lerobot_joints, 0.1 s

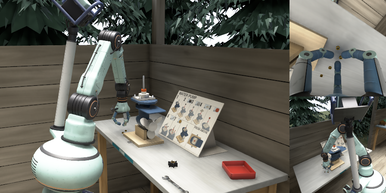R joints -42 19 121 -15 33 -32, 285 270 773, 0 -1 -100, 8 100 -1, 22, tips 0 -19 133, 17 9 133, -17 9 132. Torso joints 141. Base. Camera -430 -1376 1313, 46 87 -20, 88 -47 0
{"j1.pos": -41.5, "j2.pos": 19.1, "j3.pos": 120.7, "j4.pos": -15.0, "j5.pos": 32.7, "j6.pos": -31.7, "grip.pos": 16, "thumb_x.pos": 0.0, "thumb_y.pos": -19.3, "thumb_z.pos": 132.9, "index_x.pos": 16.6, "index_y.pos": 9.0, "index_z.pos": 132.6, "middle_x.pos": -16.7, "middle_y.pos": 9.4, "middle_z.pos": 132.2, "t1.pos": 140.5, "forward.pos": 0.0, "left.pos": 0.0, "turn_left.pos": 0.0}

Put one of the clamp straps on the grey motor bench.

{"j1.pos": -41.4, "j2.pos": 18.8, "j3.pos": 120.5, "j4.pos": -14.3, "j5.pos": 33.0, "j6.pos": -34.6, "grip.pos": 16, "thumb_x.pos": 0.0, "thumb_y.pos": -19.2, "thumb_z.pos": 133.0, "index_x.pos": 16.0, "index_y.pos": 8.8, "index_z.pos": 131.9, "middle_x.pos": -17.1, "middle_y.pos": 9.1, "middle_z.pos": 132.0, "t1.pos": 140.5, "forward.pos": 0.1, "left.pos": 0.0, "turn_left.pos": 0.0}
